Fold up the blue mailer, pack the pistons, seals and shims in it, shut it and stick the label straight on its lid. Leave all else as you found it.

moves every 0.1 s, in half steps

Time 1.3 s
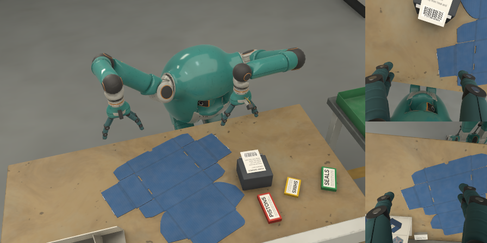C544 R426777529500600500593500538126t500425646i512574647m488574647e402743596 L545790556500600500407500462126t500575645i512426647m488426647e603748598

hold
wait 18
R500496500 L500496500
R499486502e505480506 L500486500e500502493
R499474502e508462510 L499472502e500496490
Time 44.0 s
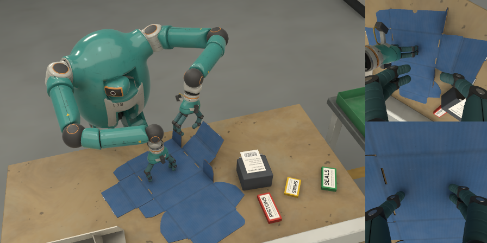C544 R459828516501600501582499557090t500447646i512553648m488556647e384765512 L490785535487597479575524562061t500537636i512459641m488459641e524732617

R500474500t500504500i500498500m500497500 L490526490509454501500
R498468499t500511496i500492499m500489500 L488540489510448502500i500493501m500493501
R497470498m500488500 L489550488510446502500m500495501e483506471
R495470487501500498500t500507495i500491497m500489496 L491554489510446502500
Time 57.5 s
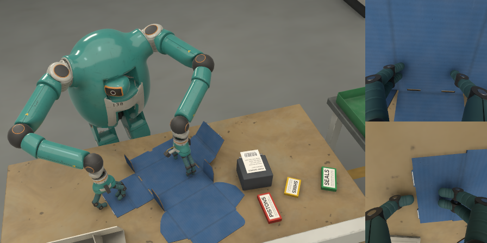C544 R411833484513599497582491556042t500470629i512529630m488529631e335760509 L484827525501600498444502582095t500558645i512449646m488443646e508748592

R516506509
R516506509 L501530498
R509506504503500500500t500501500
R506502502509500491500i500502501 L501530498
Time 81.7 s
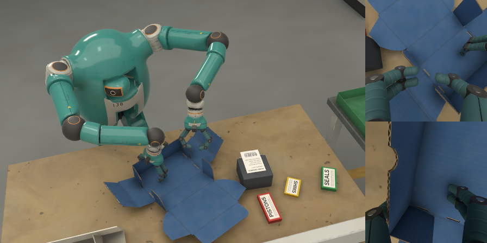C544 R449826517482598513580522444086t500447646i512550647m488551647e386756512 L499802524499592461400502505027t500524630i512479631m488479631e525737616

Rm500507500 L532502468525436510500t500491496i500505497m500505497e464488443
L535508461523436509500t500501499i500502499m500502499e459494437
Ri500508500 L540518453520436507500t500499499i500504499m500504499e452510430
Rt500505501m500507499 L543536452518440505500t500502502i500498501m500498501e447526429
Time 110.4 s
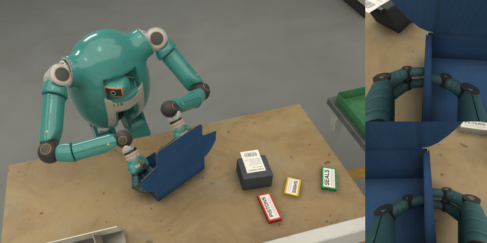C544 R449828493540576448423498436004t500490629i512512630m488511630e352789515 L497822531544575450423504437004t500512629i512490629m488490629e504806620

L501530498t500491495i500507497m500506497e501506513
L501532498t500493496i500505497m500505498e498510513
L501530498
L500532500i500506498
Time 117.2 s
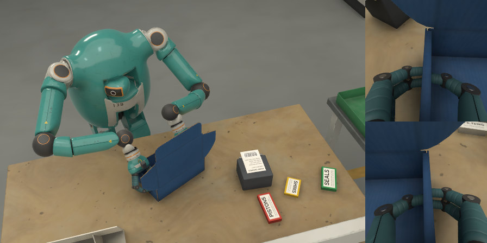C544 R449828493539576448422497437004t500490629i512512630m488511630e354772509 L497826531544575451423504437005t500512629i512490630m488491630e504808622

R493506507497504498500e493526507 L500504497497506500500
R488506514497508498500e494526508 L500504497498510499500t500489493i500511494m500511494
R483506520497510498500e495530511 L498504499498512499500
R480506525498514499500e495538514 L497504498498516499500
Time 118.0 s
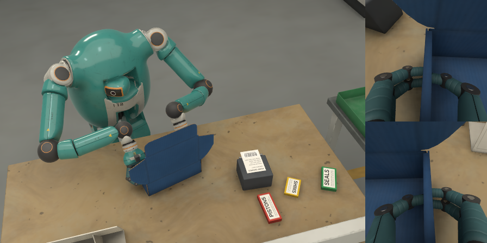C544 R441827502528575441412497453004t500491629i512512630m488512630e354786514 L496826530534575443412504453004t500512629i512491630m488491630e508806626

R484506526498514499500e503538519 L496504495498514499500
R489506519498508499500e503532517 L498504496497512500500
R492506514497506498500t500508494i500492496m500492496e500528514 L500504497497508500500t500491495i500508496m500508496
R496508509t500503498i500497499m500497499e499524512 L498506499t500497499i500503499m500503499
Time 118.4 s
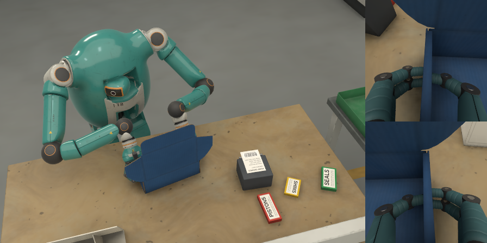C544 R439827505524575439409497460004t500491629i512512630m488512630e355792517 L495826529529575441409503459004t500512629i512491630m488491630e509806627

R499508504t500499500i500501500m500501500e496520512 Lt500501500i500499500m500499500
Rt500498500i500502500m500502500e496514509 Lt500502500i500498500m500498500
Rt500497500i500503500m500503500 Lt500503499i500497499m500497499
Rt500496500i500504500m500504500 Lt500504500i500496500m500496500
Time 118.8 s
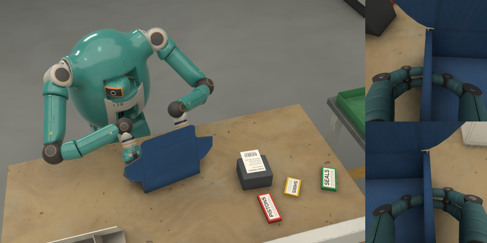C544 R439827505525575439409497459010t500488629i512515631m488515631e354794518 L495826529529575441409503459010t500515629i512488630m488488630e509805627

Rt500488501i500511499m500510499 Lt500511500i500489500m500488500
Ri500508499m500508499 L500506500t500509500
R499508502497500500500i500504500m500505500 Lt500506501m500492500
Lt500501500
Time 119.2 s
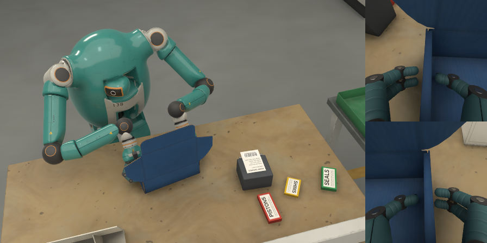C544 R439828505524576439409497459028t500477630i512523630m488522630e355794518 L495826529529575441409503459029t500524630i512478631m488478631e509805627

Rt500499499
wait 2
R500504500e497510505 L500504500
R499500502e499516509 L500498500
R498486506e501520513 L499484502
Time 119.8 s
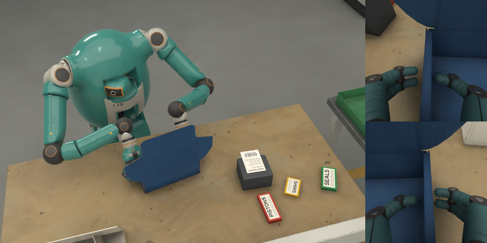C544 R439827505524576439409496459029t500477629i512522631m488523631e355795519 L495826529529575441409503459029t500524629i512478631m488477631e509805627

R497472508e504520515 L498470506
R495458511e508518513 L498456510
R491452513500500500500e513514509 L495450514500500500500
R481444513505500503500 L501442523506500502500
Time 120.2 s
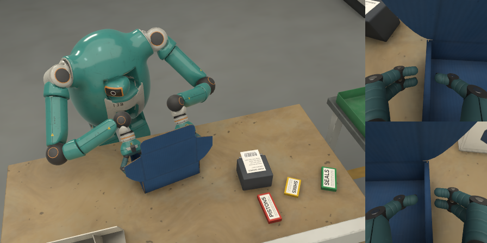C544 R438819508525575439409497459029t500477629i512522631m488523631e356799521 L495817531529575440409503459029t500524629i512478631m488477631e511803626

R471434514509500504500e508476486 L509436533511500505500e524462487
R456432514517500507500e488428458 L521432544519500508500
R444438514522500510500e468394444 L526436550522502510500e535444495
R447448509521502512500e467404457 L523448543520502509500e538438502
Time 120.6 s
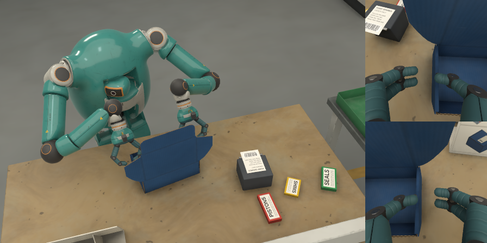C544 R429804511521582447409497458029t500477629i512522631m488523631e354786513 L498803540525582449408503460029t500524629i512478631m488477631e518793624

R463464508516502509500e476436476 L517464531515500506500e534444504
R481482503509500504500e486466488 L510482517509500504500e519466504
hold
hold
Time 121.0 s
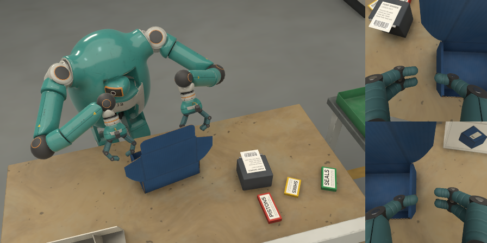C544 R423800512518587453409497458029t500477629i512522631m488523631e350777510 L500798545522587455408503460029t500524629i512478631m488477631e522785625

hold
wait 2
R499502502
L500504500
hold
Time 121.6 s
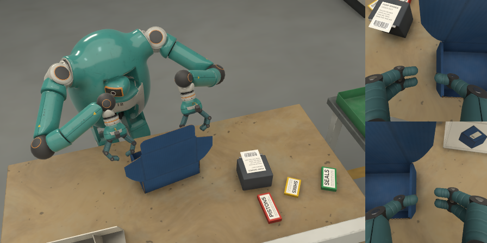C544 R423800512518587454409497458029t500477629i512522631m488523631e350777510 L500798545522587455408503460029t500524629i512478631m488477631e522786625

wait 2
Lt500502502i500498502m500498502
Lt500512511i500487510m500488510
Lt500529517i500468517m500469517
Lt500543514i500460514m500460514
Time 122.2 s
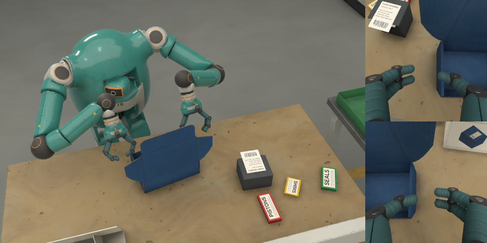C544 R423800512518587454409497458029t500477629i512522631m488523631e350777510 L500799545522587455408503460054t500536640i512465641m488465641e522786625

Lt500536506i500465506m500465506
Lt500521500i500481500
Lt500511498i500488498m500488498
hold
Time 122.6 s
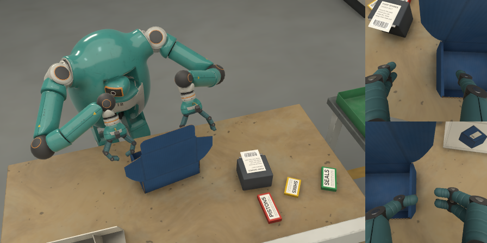C544 R423800512518587454409497458029t500477629i512522631m488523631e350777510 L500799545522587455408503460125t500572646i512430647m488430647e522786625

hold
hold
Rt500498503i500502502m500502502
Rt500491509i500513510m500513510
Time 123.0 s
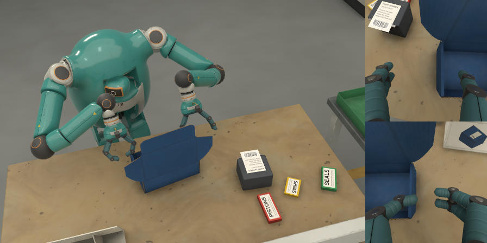C544 R423800512518587454409497458031t500475631i512523632m488524632e350777510 L500799545522587455408503460126t500575645i512426646m488426646e522786625

Rt500469518i500532517m500531517
Rt500458515i500540514m500540514
Rt500460506i500535506m500534506
Rt500477499i500519500
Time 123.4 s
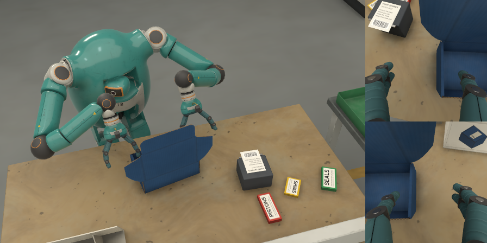C544 R423800512518587454409497458116t500432647i512565648m488565648e350777510 L500799545522587455408503460126t500575645i512426646m488426646e522786625

Rt500489497i500512498m500512498
Rt500496499m500507499
hold
Rt500499500
hold
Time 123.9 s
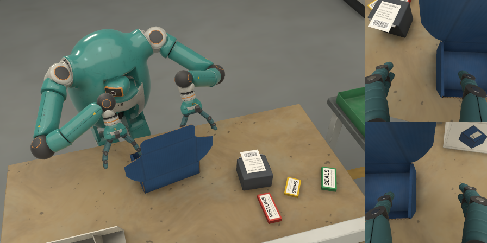C544 R423800512518587454409497458126t500425645i512574646m488574647e350777510 L500799545522587455408503460126t500575645i512426646m488426646e522786625

R495500494499492502500t500509500i500491500m500491500 L515502506502496501500t500491500i500509500m500509500e509488511
R484502481498478506500t500513500i500487500m500488500 L540504516503490502500t500488500i500513500m500512500e524474532
R468506468497460508500t500512500i500488500m500489500 L569508526502484504500t500489500i500512500m500512500e528476551
R458508459496444512500t500509500i500489500m500490500 L594512536505478506500t500491500i500511500m500511500
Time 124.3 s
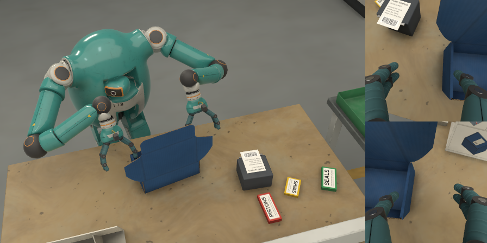C544 R420800508522587456417493444108t500437646i512562647m488563647e341775511 L509800548523588458411502454109t500564646i512438647m488438647e526782631

R453506455494436515500t500506500i500488500m500489500 L608512544505476506500t500493500i500512500m500512500
R457506457491432516500t500506500i500488500m500489500 L616514547505474506500t500494500i500512500m500512500
R464504465489432516500t500506500i500489500m500490500 L616516547507474507500t500494500i500512500m500511500
R473502476486434517500t500507500i500488500m500489500 L616514547507474507500t500493500i500505500m500505500
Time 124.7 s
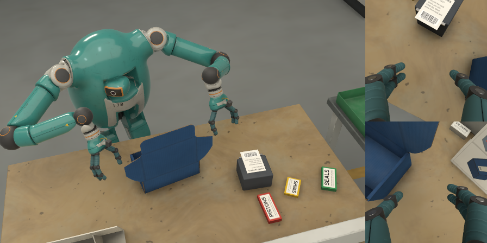C544 R411802500532588465455481413088t500444646i512549647m488551647e319766516 L533802558526591467421500438088t500556646i512452647m488451647e530780644

R480500486485434519500t500507500i500488500m500489500 L616514547505474506500t500492500i500505500m500505500e510480541
R485500494485434519500t500508500i500488500m500489500 L617514545505472506500t500491500i500504500m500504500e509478533
R490500498485434519500t500509500i500488500m500489500 L616514544507474507500t500497500i500501500m500501500
R490502498485434519500t500509500i500488500m500488500 L616516544507474507500t500497500i500506500m500505500
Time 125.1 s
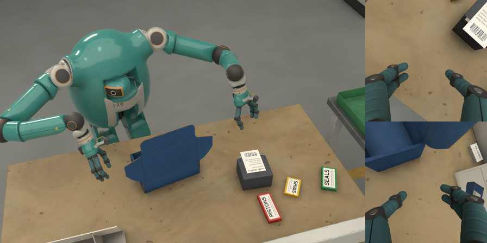C544 R408801498537589472505468405066t500453646i512535647m488538647e312760519 L559805568525594476435498424075t500548646i512456647m488456647e531776651

R489502495487438518500t500509500i500488500m500488500 L617514545505474506500t500500499i500501500m500502500
R492500494490446515500t500510500i500495500m500488500 L614514546505474506500t500497500
R495500497493462510500t500512500i500495500m500494500 L614514546507474505500t500499500i500501500m500502500
R497500498497482505500t500512500m500495500 L612514542507474505500t500491499i500507499m500507499
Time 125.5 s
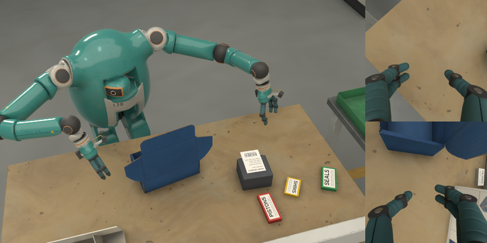C544 R406802498537590479541464416045t500463646i512525647m488526647e311757520 L581808577524596484449498414071t500546646i512458647m488458647e532772649

Rt500506500i500499500 L597512536507478505500t500498500i500499500m500499500
Rt500505498i500494498m500493498 L574510527505484503500t500499500i500498500m500498500
Rt500504500i500499500m500499500 L547506516502488501500
Rt500506499i500497499m500497499 L518502505
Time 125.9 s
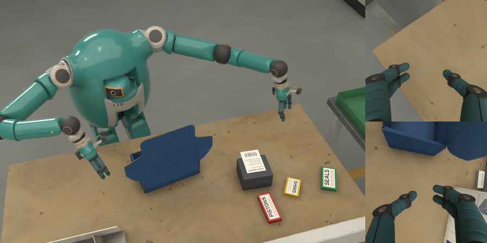C544 R406802497537591480545464419030t500473645i512521646m488520646e311757520 L601811585522597491464500407068t500543646i512458647m488458647e532767639

Rt500509498i500495499m500495499
Rt500501500i500501500m500502500
hold
Ri500504501m500504501
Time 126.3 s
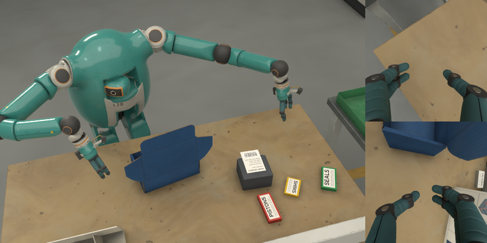C544 R406802497537591480545464419026t500478645i512520646m488521646e311757520 L601811585522597491464500407068t500543646i512458647m488458647e532767639

hold
L500498500
hold
hold
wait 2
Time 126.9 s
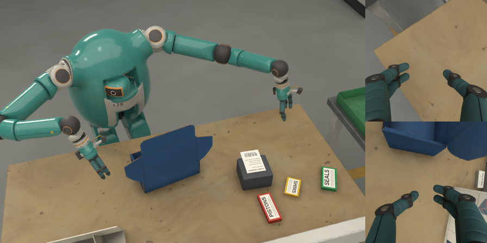C544 R406802497537591480545464419029t500476645i512522646m488522647e311757520 L601810585522597491464500407068t500543646i512458647m488458647e532767639

B500503498
B499506496
B498509494
B498512493
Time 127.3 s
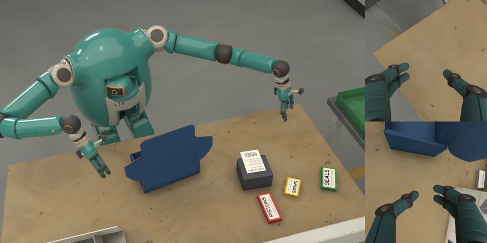C544 R406802499537591480544464418029t500476645i512522646m488522647e311757522 L602810585522597491463500407068t500543646i512458647m488458647e534767639

B497515491
B497518489
B497521487
B496524485
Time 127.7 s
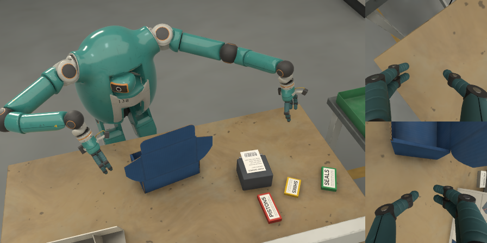C544 R408802505536591478541464416029t500476645i512522646m488522647e314757530 L607810583522597490460500409068t500543646i512458647m488458647e540767640

B496526483
B495528482
B495530481
B495532480
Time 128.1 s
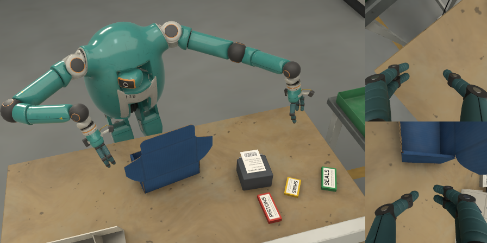C544 R409802512535591477537464415029t500476645i512522646m488522647e317757543 L612810581522597489455500411068t500543646i512458647m488458647e549767640

B495533479
B495535478
B494537477
B494538476
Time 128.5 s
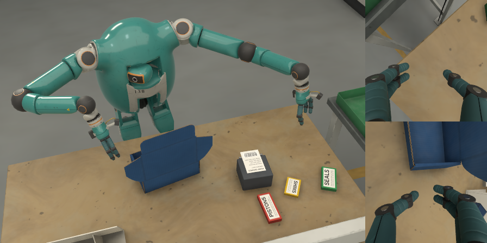C544 R414802523533591474531464412029t500476645i512522646m488522647e323757559 L621810576521597488449500414068t500543646i512458647m488458647e561766641

B494539476
B494539475
B494539475
B494539475
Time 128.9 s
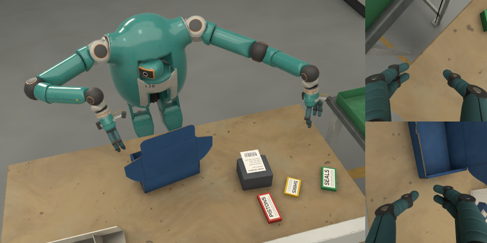C544 R419802534531591472524464410029t500476645i512522646m488522647e331757576 L630810571520597486442500418068t500543646i512458647m488458647e574767640

B494540475
B494540475
B494539476
B494537476
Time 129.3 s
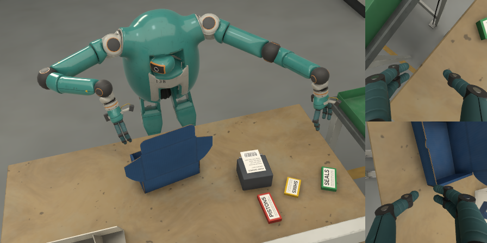C544 R425802544529591469517464408029t500476645i512522646m488522647e340757593 L638810566519597485436500423068t500543646i512458647m488458647e588766638

B494536477
B494535478
B495534479
B495533479
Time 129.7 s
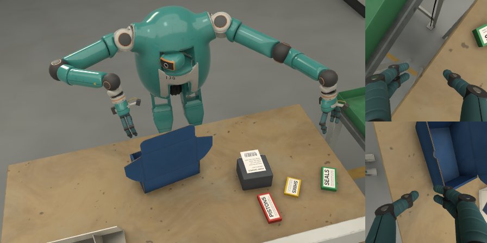C544 R430802553527591468511464407029t500476645i512522646m488522647e350757608 L644810560517597483431500427068t500543646i512458647m488458647e600767636

B495531481
B495528482
B496525484
B497523485
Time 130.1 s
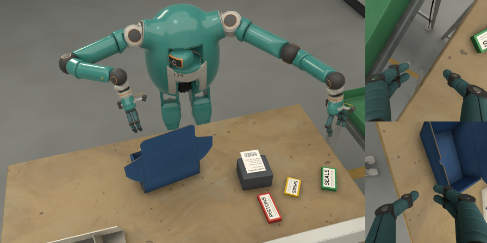C544 R435802559525591466506464407029t500476645i512522646m488522647e358757619 L649810555517597483428500431068t500543646i512458647m488458647e609766633

B497521487
B497518489
L500500500 B497515491
B498512492
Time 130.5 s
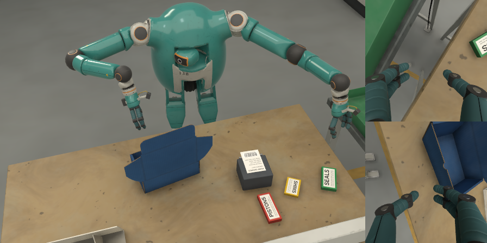C544 R439802563524591465503464407029t500476645i512522646m488522647e364757626 L653810552516597482425500433068t500543646i512458647m488458647e615766631

B498509494
B499506496
hold
B501500495
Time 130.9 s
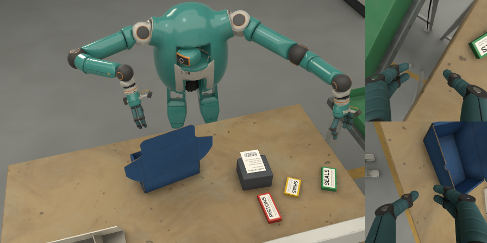C544 R439802564523591465502464407029t500476645i512522646m488522647e366757628 L653810551516597482425500434068t500543646i512458647m488458647e617766630

B505498484
B511496469
B517494455
B521493444
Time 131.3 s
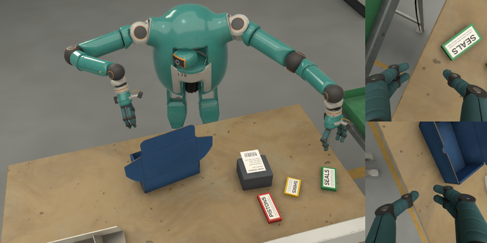C544 R426802566520591463492464407029t500476645i512522646m488522647e360757635 L637810530514597480418500442068t500543646i512458647m488458647e611766616

B523491435
B524490430
B525490428
B524490431
